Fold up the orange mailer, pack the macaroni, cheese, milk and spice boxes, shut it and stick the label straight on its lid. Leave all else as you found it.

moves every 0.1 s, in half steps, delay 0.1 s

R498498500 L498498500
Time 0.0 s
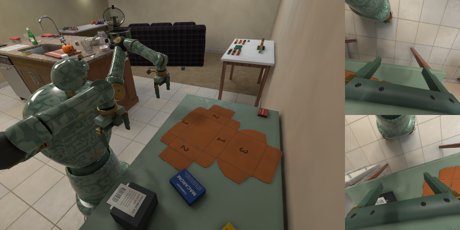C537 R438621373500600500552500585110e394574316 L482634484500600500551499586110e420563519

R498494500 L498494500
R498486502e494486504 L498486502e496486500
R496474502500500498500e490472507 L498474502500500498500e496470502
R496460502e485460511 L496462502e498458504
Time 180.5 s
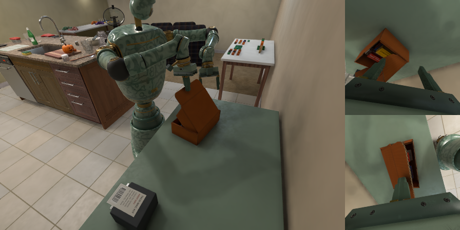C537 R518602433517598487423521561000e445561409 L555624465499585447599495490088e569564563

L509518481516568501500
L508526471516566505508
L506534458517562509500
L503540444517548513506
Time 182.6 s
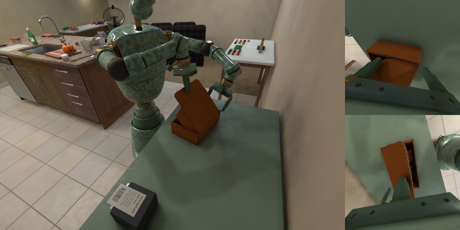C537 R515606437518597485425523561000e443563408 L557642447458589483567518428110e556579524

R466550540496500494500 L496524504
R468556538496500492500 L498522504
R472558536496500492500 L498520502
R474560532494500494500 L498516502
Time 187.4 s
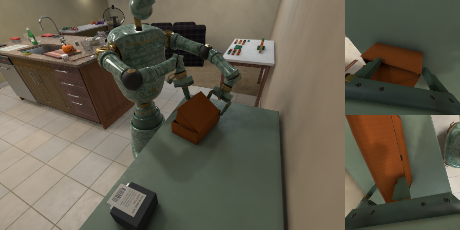C537 R522631453529593476428538558000e455579415 L556646448455588484566520428110e555583523

R517538483496500492500
R510538491496500494500
R502530498
R494520504
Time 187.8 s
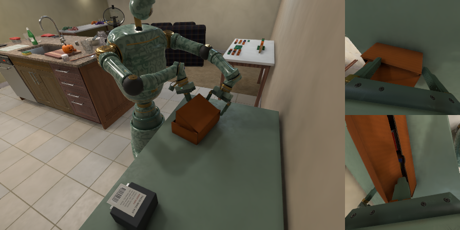C537 R524638452533591474430542557000e454585416 L556646448455588484566520428110e555583523

R481506515502500504500
R471488522507500510500
R477454517513500517500
R490426501519500523500e506448494
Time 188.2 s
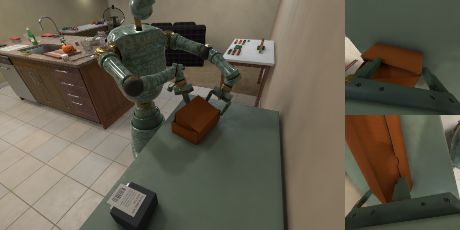C537 R519636455527594478427535559000e454582415 L556646448455588484566520428110e555583523

R504436458519500525500
R507464419519500523500
R501510422517500519500
R493548450513500515500
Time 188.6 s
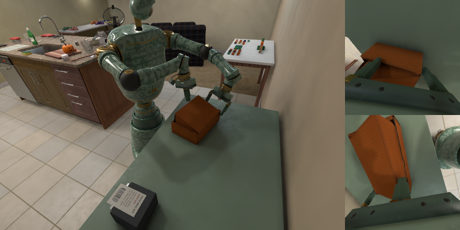C537 R520627445513599491423516562000e451577412 L556646448455588483566520428110e555583523

R494566470507502514500 L500518500
R497562488502502508500
R500548498500500502500
R502536500
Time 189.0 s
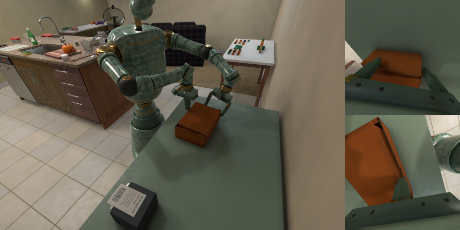C537 R518639440504600497422505563000e450585413 L557648447458589482567517428110e556583524

R504522500
hold
hold
R504470500 L498478500
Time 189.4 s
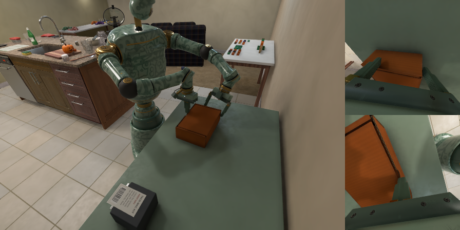C537 R518641440504600497422505563000e450586413 L557648448459589482568517428110e556583524

R502432494498502498510 L502452502500504502488
R485420475497502490500 L498426500498504496500e515452513
R465440452497502480522 L484418499495506488460e517442519
R450468433499502476500 L477436491491508477468e517446523
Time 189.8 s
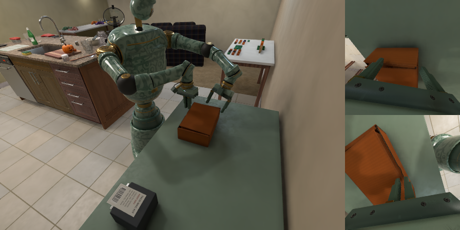C537 R515628435510599496423511563023e443578408 L557635447462591481567513427069e559574527

R446484425499502476512 L471458484488510467464
R443492423499504476500 L469470484488512463500
R443490423498504474513 L469468484486512461464
R441490423496502474500 L469468486486512461500
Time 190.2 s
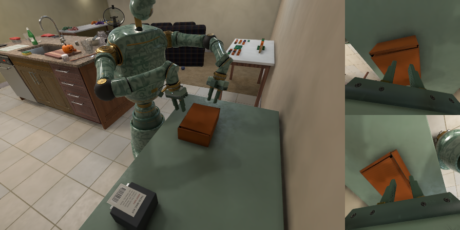C537 R503625418529596494428525565048e418582401 L550627444486596475561488421003e560565530

R443490423497502476512 L471470486486510463500
R443492423499504476500 L481482491491506477500
R448492429499502476500 L492494496
R467494454497502484500
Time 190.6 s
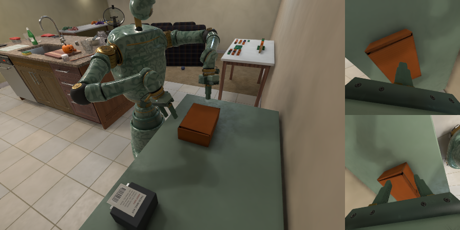C537 R491623402546589492435539566060e394583402 L546623441501595468553472420000e560560529

R489496485
R500498500500500500500
hold
hold
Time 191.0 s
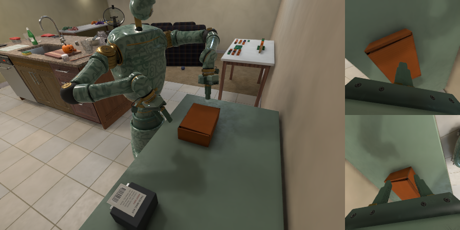C537 R490623400548587491437541565060e391583402 L546623441501595468553473420000e560560529

L467514488500490500500
L434528476500478500500
L418534469502472500500
L420534469500474500500
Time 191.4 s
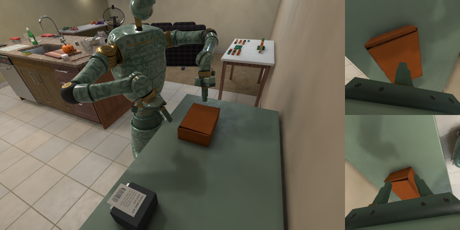C537 R490623400548588491437541566060e391583402 L537627438504595469561473426000e555560521

L430544468500478500500
L442552469500484500500
L465544480
L488534493
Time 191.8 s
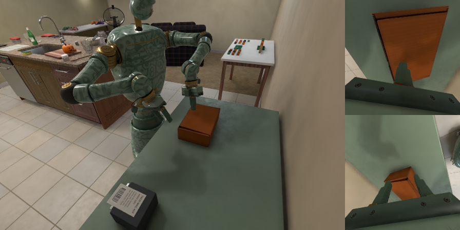C537 R490623400548588491437541566060e391583402 L523637431509595470571473435000e547564511

L500528500
L502526502e496510494
L502516502e498502498
L502506502
